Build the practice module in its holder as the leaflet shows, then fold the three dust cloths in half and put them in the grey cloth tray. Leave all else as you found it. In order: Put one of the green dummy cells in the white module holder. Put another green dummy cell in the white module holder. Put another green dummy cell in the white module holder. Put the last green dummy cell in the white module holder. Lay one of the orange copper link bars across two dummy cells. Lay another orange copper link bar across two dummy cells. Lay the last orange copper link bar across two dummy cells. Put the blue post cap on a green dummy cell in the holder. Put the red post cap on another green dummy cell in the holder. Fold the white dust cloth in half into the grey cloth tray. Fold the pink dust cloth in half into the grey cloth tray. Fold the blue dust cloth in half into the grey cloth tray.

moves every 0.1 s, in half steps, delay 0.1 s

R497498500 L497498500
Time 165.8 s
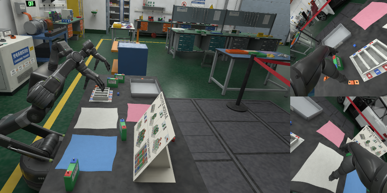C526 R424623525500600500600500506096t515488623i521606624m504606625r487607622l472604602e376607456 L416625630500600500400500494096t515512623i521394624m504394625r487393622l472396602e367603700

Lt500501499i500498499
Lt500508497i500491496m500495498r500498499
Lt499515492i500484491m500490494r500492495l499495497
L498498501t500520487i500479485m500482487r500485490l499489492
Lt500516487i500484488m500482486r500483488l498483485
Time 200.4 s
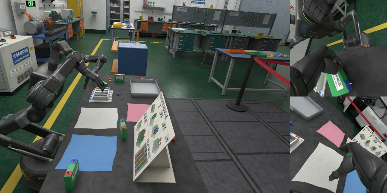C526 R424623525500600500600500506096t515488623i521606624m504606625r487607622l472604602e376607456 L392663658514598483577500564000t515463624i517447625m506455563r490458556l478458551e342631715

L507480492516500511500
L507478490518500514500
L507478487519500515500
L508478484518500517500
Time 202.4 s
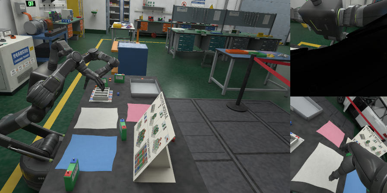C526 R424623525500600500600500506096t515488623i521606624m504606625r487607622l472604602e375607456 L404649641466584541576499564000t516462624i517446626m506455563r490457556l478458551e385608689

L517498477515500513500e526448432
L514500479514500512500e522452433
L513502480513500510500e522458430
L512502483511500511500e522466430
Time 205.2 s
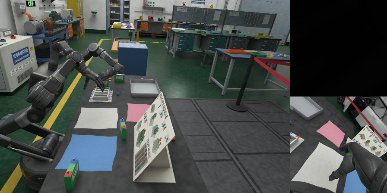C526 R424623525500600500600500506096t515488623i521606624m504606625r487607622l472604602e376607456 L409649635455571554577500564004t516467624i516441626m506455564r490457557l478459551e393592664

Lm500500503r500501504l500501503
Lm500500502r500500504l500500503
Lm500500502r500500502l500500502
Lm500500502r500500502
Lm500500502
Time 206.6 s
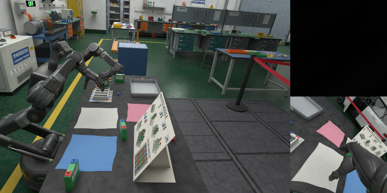C526 R424623525500600500600500506096t515488623i521606624m504606625r487607622l472604602e376607456 L409649635454570554577500564012t515472624i516435626m506456574r490460566l478461560e393592664

hold
L497490502494500495500i500499499e495504516
L498482504487500490500t500502500i499498499e488508534
L500470507481498482500e479510551
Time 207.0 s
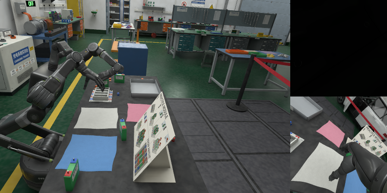C526 R424623525500600500600500506096t515488623i521606624m504606625r487607622l472604602e376607456 L409649635455571554577500564012t515472624i516435626m506456574r490460566l478461560e393591664

L502464509479494479500t500503500i500497500e473510556
L504468512480484477500e470512559
L504476512484476479500t500502500i500497500e470518559
L504484512487470480500e472526559
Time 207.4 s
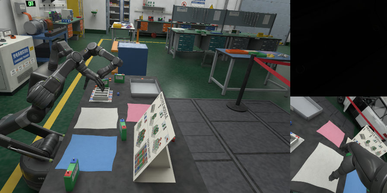C526 R424623525500600500600500506096t515488623i521606624m504606625r487607622l472604602e376607456 L410643636463583542574499567016t515475624i515432625m507456574r490460566l478461560e388593675

L504486512488468481500t500502500i499498500e470526556
L504486512488466481500e463516551
L503486513490468480500t500502500i500498500e461510545
L503484513489468479500e458514547
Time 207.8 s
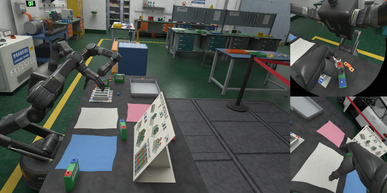C526 R424623525500600500600500506096t515488623i521606624m504606625r487607622l472604602e376608456 L411641638467590528558496581019t515477624i515430625m507456574r490460566l478461560e382597685

L504486515489468479500t500502500i500498500e463522546
L505488514488468481500e461526545
L504490512488468481500t500503500i500498500e462526542
L502490509488468481500e456524541
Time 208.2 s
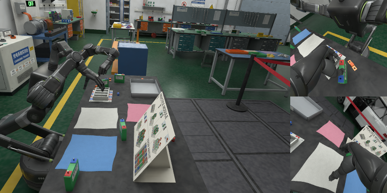C526 R424623525500600500600500506096t515488623i521606624m504606625r487607622l472604602e376607456 L413639640475596515539496592022t515478624i515428625m507456574r490460566l478461560e374600694

L500490510490468480500t500503500i500497500e456530541
L499492508492468483500e462534536
L500494507495464486500t501502500i500498500e466532531
L502494506498462491500
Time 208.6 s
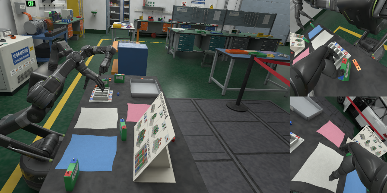C526 R424623525500600500600500506096t515488623i521606624m504606625r487607622l472604602e376607456 L414638641485599504518499598026t514481624i515425625m506456574r490460566l478461560e366606702

L501494504501462492500t500502500i500498500
L500494503502462493500
L498496501502462493500t500503500i500498500
L498498501501462494500t500502500
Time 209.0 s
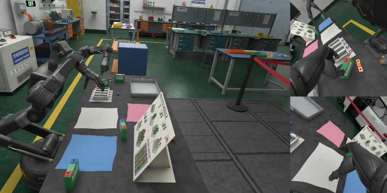C526 R424623525500600500600500506096t515488623i521606624m504606625r487607622l472604602e376607456 L415637642490599501494498600029t515483624i515423625m506456574r490460566l478461560e359609706

L497498500500462493500t500503500i500498500
L497498500501462492500e475520514
L497498500502462493500t500502500i500497500
L497500500502462493500
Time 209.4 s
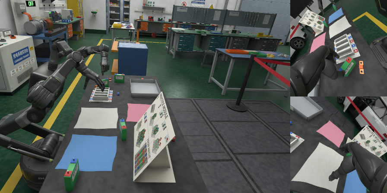C526 R424623525500600500600500506096t515488623i521606624m504606625r487607622l472604602e376607456 L415637642494600499469499595033t515486624i515421625m506456574r490460566l478461560e353611709

L497498500501462494500t500502500i500498500
L496498498501464494500e482514509
L497498500501468494500i500499500
L497500500502476496500
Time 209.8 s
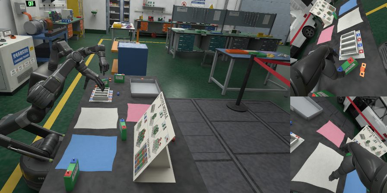C526 R424623525500600500600500506096t515488623i521606624m504606625r487607622l472604602e376607456 L415637642498600499446499584036t515488624i515419625m506456574r490460566l478461560e349614711

L497498500502484496500
hold
hold
L499498498500500500500
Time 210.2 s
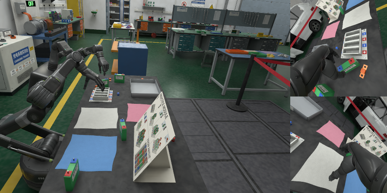C526 R424623525500600500600500506096t515488623i521606624m504606625r487607622l472604602e376607456 L415638642500600500436500577036t515488624i515418625m506456574r490460566l478461560e347615712

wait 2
L498498501
hold
Lt500503501i501496501m499500504
Lt500510501i503488501m499495522
Lt500518500i505484501m499472544
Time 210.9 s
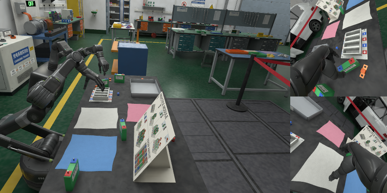C526 R424623525500600500600500506096t515488623i521606624m504606625r487607622l472604602e376607456 L415638642500600500436500577039t515490625i516415626m506456577r490460566l478461560e347615712

Lt501519498i506481498m499449543
Lt501514498i506488498m500446526
Lm502467506
Lm502484500
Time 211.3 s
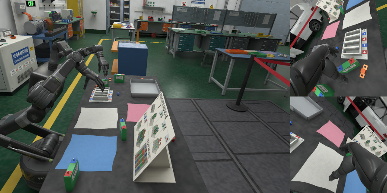C526 R424623525500600500600500506096t515488623i521606624m504606625r487607622l472604602e376607456 L415638642500600500436500577096t515511623i523395624m505404626r490460566l478461560e347615712

hold
Lt500498501i500502501m501503500
L499502498500498500500t500494501i500505501m500505500
L498508497t500495501i500505501
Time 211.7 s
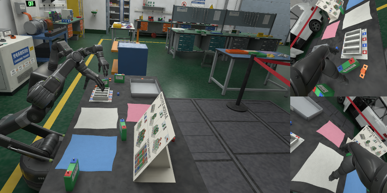C526 R424623525500600500600500506096t515488623i521606624m504606625r487607622l472604602e376607456 L415638642500600500436500577096t515511623i524396625m507398625r490460566l478461560e347615712

L499512496500498500500t500497501i500501500m500502500
L500512497500498500500t500495502i500499500m500503501r500500499l501499499
L500510497t499496500i500498498m500506500r500500501l501500500
L499510498500498500500t499491500i500504499m500510500r500500501
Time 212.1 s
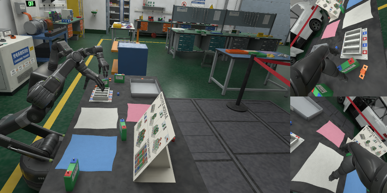C526 R424623525500600500600500506096t515488623i521606624m504606625r487607622l472604602e376607456 L415640641500600500435500576088t516505625i523402627m507402626r490460566l479461559e348616712

L498510497t500492499i500507499m500504500
L499510498500498500500t500496499i500508499m500505500
L500510497500498500500t500498500i500503500
L500512497t500496500i500504500m500505500
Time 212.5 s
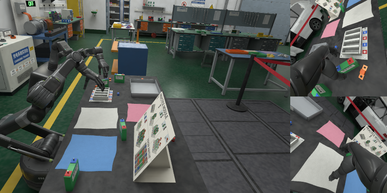C526 R424623525500600500600500506096t515488623i521606624m504606625r487607622l472604602e376607456 L415642641500600500434500575072t515497624i523411625m506409625r490460567l479461560e347617712

L499512498500498500500i500505500m500505500
L499512498i500504500m500505500
L499510498t500496500i501504500m500504500
L499510498t500496500
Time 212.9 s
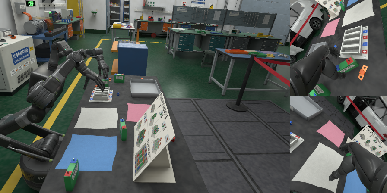C526 R424623525500600500600500506096t515488623i521606624m504606625r487607622l472604602e376607456 L415645641500600500433500574063t515493625i523415626m506415625r490460567l479461560e347617712

L499510498i500502500m500502500r500500499l500500499
L499512498500498500500t500499500i500502500m500502500l500499500
L497512500i500501500m500501500
L497512500t500495500i500503500m500503500r500500499l500500499
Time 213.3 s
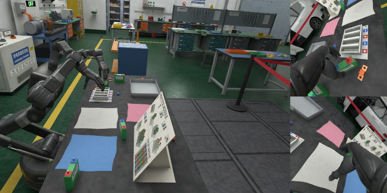C526 R424623525500600500600500506096t515488623i521606624m504606625r487607622l472604602e376607456 L415647641500600500433500574057t515490625i524418626m506418626r490460566l479461559e347618712

L497510500t500498500i500502500m500502500r500500501l500501500
L499510498t500498500r500500501
L499510498l500500501
L499510498i500501500m500502500
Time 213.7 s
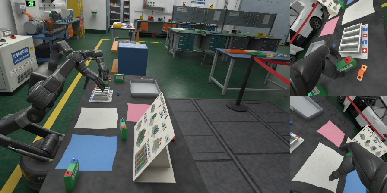C526 R424623525500600500600500506096t515488623i521606624m504606625r487607622l472604602e376607456 L415650640500600500433500574052t515487625i524420626m506420626r490460566l479461559e347619713

L498510501t500498500
L498512501t500494499i500504499m500504499r500500498l500500498
L497512500t500498500i500502500m500501500r500500499l501500500
L499512498
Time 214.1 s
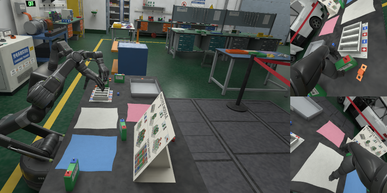C526 R424623525500600500600500506096t515488623i521606624m504606625r487607622l472604602e376607456 L415652641500600500432500574046t515483624i524422625m506423625r490460566l478461559e347620713

L499510498t499500500r500500501l500500501
L497510500
L497510500i500501500
L497508500
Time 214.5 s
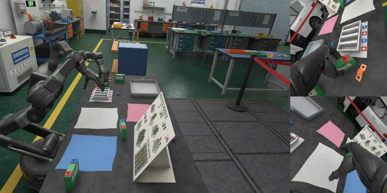C526 R424623525500600500600500506096t515488623i521606624m504606625r487607622l472604602e376607456 L415655640500600500433500574046t515483624i524422626m506422625r490460566l479461560e346621713

Lt500501500
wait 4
L499496498
hold
hold
L499498498
hold
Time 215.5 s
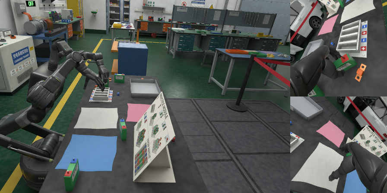C526 R424623525500600500600500506096t515488623i521606624m504606625r487607622l472604602e376607456 L415656640500600500433500574046t515484624i524423626m506422625r490460566l478461560e346621713

hold
Lt500496500i500505500m500505500
Lt500495500
Li500506500m500505500
Lt500496500m500503500
hold
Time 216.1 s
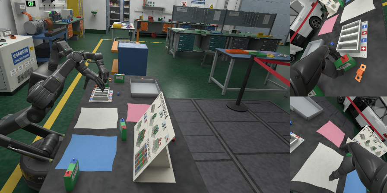C526 R424623525500600500600500506096t515488623i521606624m504606625r487607622l472604602e376607456 L415656640500600500433500574037t515480624i524428626m506427625r490460566l478461560e346621713

Lt500501500
Lt500496500i500504500m500505500
Li500506500m500505500
Li500506500m500506500
Lt500496500i500506500m500506500
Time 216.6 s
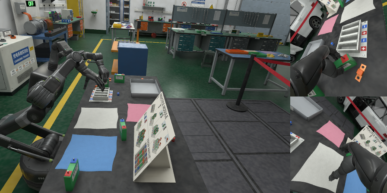C526 R424623525500600500600500506096t515488623i521606624m504606625r487607622l472604602e376607456 L415656640500600500433500574028t515476624i524433626m506433626r490460566l478461560e346621713

Lt500499500i500501500m500506500
Lt501493499i499504499m500503499r500500499l500500499
Lt501485496i499507497m500505497r500500497l501500497
Lt502478494i498510497m499508496
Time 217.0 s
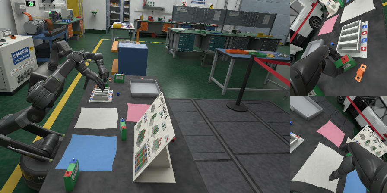C526 R424623525500600500600500506096t515488623i521606624m504606625r487607622l472604602e376607456 L415655640500600500433500574024t515475625i524436626m506436626r490460566l478461560e346621713

Lt502480494m499508496r500500497l501499497
Lt502480494i498511497m499510496r500500497l501499497
Lr500500497
Li499512496r500500497l500500498
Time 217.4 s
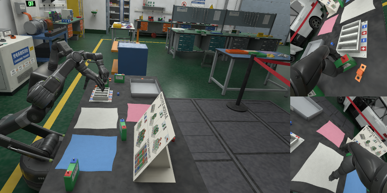C526 R424623525500600500600500506096t515488623i521606624m504606625r487607622l472604602e376607456 L415656640500600500433500574022t515473624i523436626m506436625r490460562l479460555e346621713

hold
Lm500510496r500499497l500500498
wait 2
L498496501i498511497r499499498l500499499
L498492501
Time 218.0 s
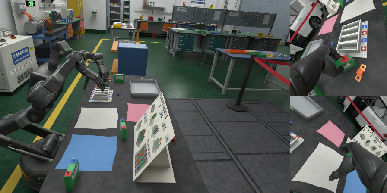C526 R424623525500600500600500506096t515488623i521606624m504606625r487607622l472604602e376607456 L415656640500600500432500574022t515473624i524437625m506436625r490459558l479460552e346621713

L500488500
L499486498r500498499l500499499
L499488498
hold
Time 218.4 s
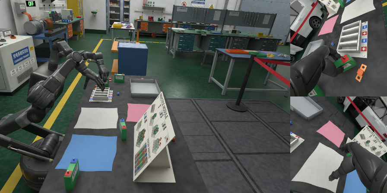C526 R424623525500600500600500506096t515488623i521606624m504606625r487607622l472604602e376607456 L415654640500600500433500574022t515473624i523436626m506436625r490458556l478459551e347621713

L497492500
L497494500
hold
hold
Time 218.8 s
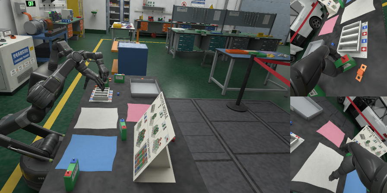C526 R424623525500600500600500506096t515488623i521606624m504606625r487607622l472604602e376607456 L415654640500600500433500574022t515473624i523436626m506436625r490457556l478458551e347621713

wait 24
L499484498
L499470498t501480494
L499452498
L498444497
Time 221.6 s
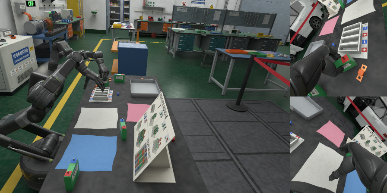C526 R424623525500600500600500506096t515488623i521606624m504606625r487607622l472604602e376607456 L416651640500600500433500574022t514473624i523436626m506436625r490457556l478458551e347620713

L499440488
L500446480500504500500
L502462476500514500500
L500478477500522500500
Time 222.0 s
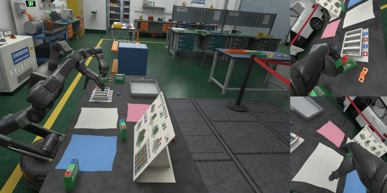C526 R424623525500600500600500506096t515488623i521606624m504606625r487607622l472604602e376607456 L416641638500600500434500575022t514473624i523437626m506436625r490457556l478458551e350616712

L500490474500528500500
L501494472500530500500e526484488
L502496466500530500500e532480483
L502496463500530500500
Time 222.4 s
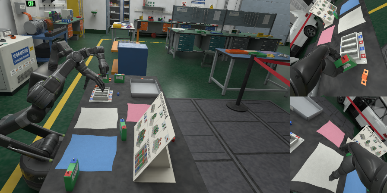C526 R424623525500600500600500506096t515488623i521606624m504606625r487607622l472604602e376607456 L416640633499600500448500586022t514473624i523437626m506436625r490457556l478458551e354614709

L502496460499530498500
L504496462499530498500
L502496463500530500500
L502496466500530500500
